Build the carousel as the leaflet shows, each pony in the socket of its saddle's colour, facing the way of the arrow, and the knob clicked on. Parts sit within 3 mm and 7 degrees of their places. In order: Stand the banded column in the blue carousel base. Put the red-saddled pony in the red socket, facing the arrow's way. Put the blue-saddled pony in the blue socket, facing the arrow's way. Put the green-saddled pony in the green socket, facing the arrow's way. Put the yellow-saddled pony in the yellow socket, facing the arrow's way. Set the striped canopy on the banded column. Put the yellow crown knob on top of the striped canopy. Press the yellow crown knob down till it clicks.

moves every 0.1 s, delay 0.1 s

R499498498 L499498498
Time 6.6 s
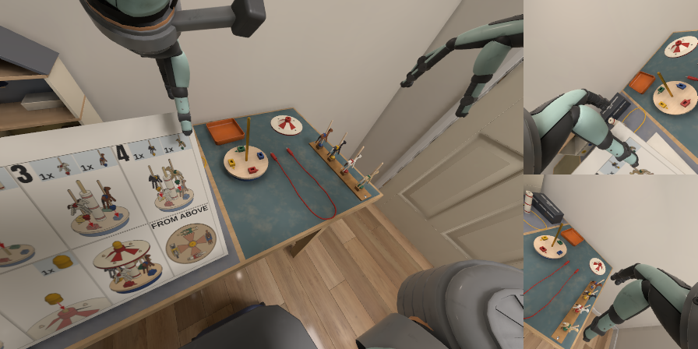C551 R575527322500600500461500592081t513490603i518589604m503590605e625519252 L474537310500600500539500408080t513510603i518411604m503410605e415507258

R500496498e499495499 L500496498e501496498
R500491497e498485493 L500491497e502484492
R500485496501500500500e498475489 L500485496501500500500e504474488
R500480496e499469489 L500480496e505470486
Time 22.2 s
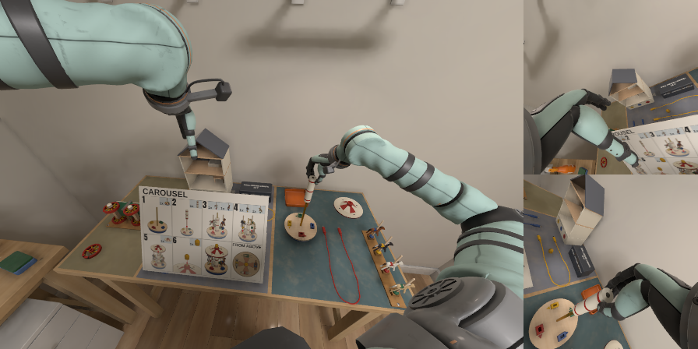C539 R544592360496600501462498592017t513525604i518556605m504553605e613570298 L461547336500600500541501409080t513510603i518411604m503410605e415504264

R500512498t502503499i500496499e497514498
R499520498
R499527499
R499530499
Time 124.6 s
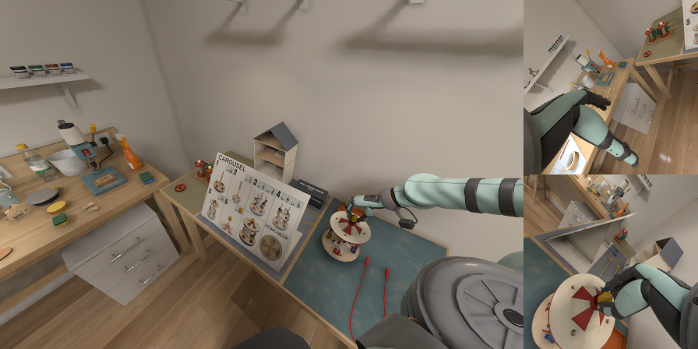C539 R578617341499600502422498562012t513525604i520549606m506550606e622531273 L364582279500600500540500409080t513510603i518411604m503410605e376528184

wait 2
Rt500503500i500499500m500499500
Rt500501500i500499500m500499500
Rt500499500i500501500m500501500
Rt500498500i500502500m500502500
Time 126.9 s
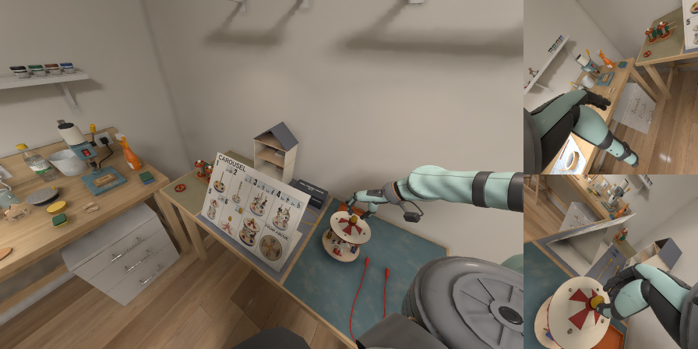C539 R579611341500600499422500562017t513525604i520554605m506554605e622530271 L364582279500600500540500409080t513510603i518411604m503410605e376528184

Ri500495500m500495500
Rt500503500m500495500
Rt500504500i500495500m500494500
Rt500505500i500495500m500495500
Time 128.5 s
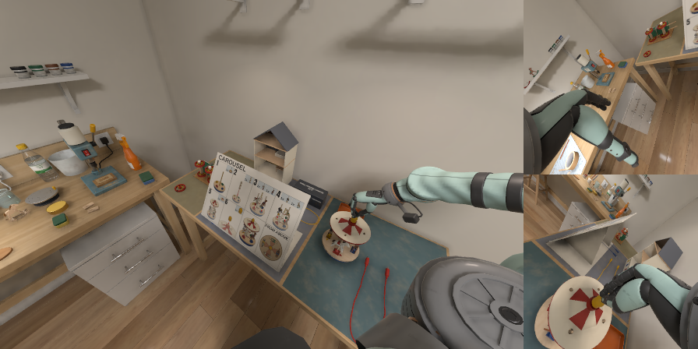C539 R579612341499600500422500562000t513538602i521544605m504540604e622530272 L364582279500600500540500409080t513510603i518411604m503410605e377528184

R500508500t500502499i499498499m500498500
R500509500t500503499i499497499
R501511499
hold
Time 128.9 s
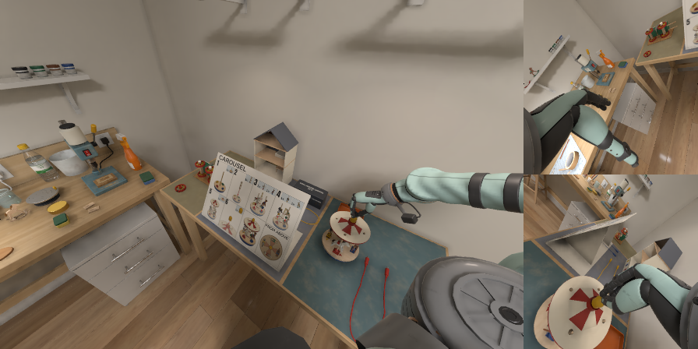C539 R579613342500600500422500562000t513538602i520543605m504539604e622530273 L364582279500600500540500409080t513510603i518411604m503410605e377528185

R500512500
Rt501503501i499497499m501498499
hold
R500513501
R499513501
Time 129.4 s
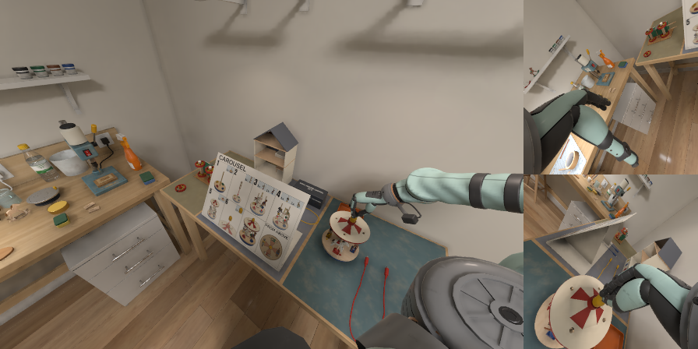C539 R579613342500600501422499563000t513540602i521544605m505540605e622530273 L364582279500600500540500409080t513510603i518411604m503410605e377528185

hold
R499513501i498496499
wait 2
R499491501
R499471501i499496498m500498499
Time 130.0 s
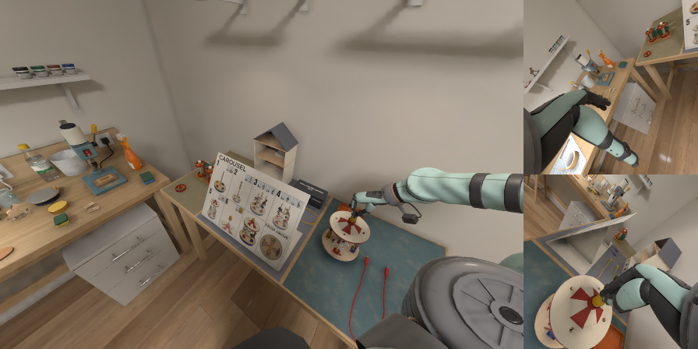C539 R579612341500600500422500562000t513539603i520544606m505540605e622530272 L364582279500600500540500409080t513510603i518411604m503410605e377528185

R500461501t500497500i500502499m500504500
R500461499t499485501i501512500m501515501
R499457497t499478501i501516500m501519500
R500454497t499479501i500516500m500519501
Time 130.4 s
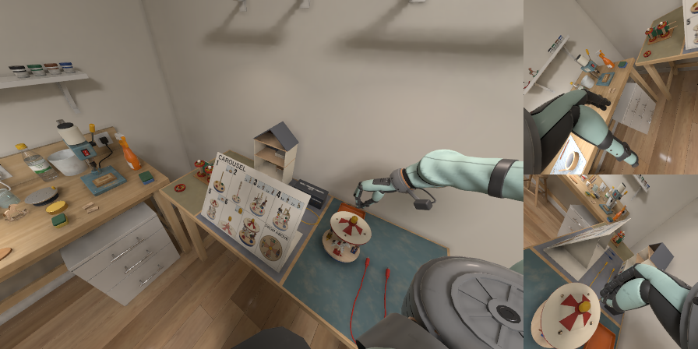C539 R579599341500600499422500562000t514536603i520547605m505544605e622528264 L364582278500600500540500409080t513510603i518411604m503410605e376528183

R500461499500500500500
R500472500
R501485501
Rm500501500
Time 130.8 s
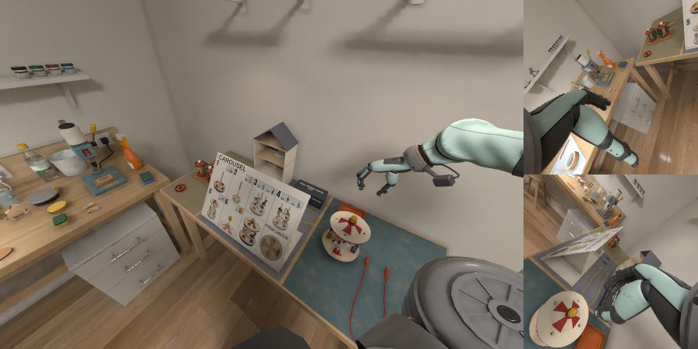C539 R579581341500600500422500562034t513516604i520562605m505562606e622526261 L364582279500600500540500409080t513510603i518411604m503410605e377528184

hold
hold
hold
hold
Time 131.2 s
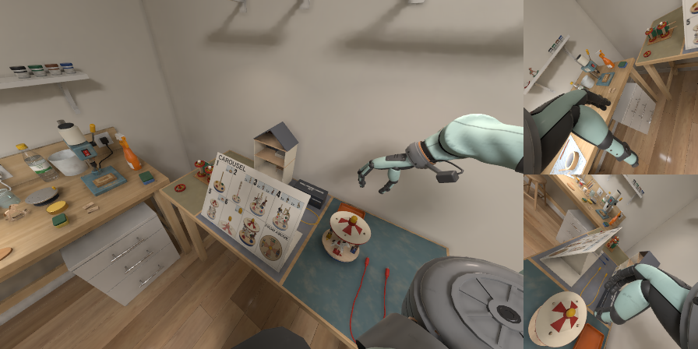C539 R579581341500600499422500562035t513515604i520563605m505563606e622526261 L364582279500600500540500409080t513510603i518411604m503410605e376528184

hold
hold
hold
hold
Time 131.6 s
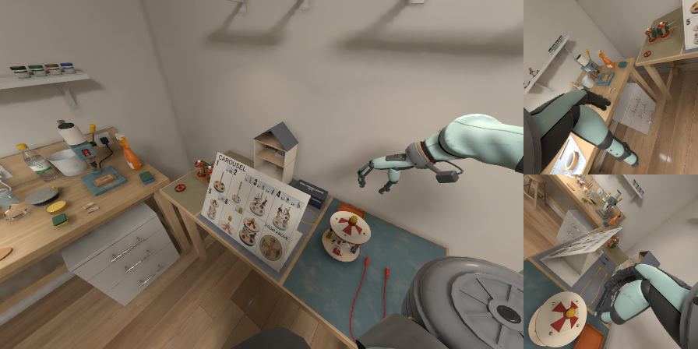C539 R579581341500600499422500562035t513515604i520563605m505563606e622526261 L364582279500600500540500409080t513510603i518411604m503410605e376528184

R500498499
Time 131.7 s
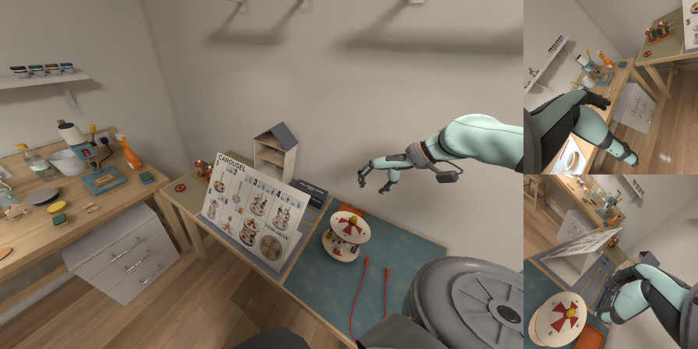C539 R579581341500600499422500562035t513515604i520563605m505563606e622526261 L364582279500600500540500409080t513510603i518411604m503410605e376528184

done
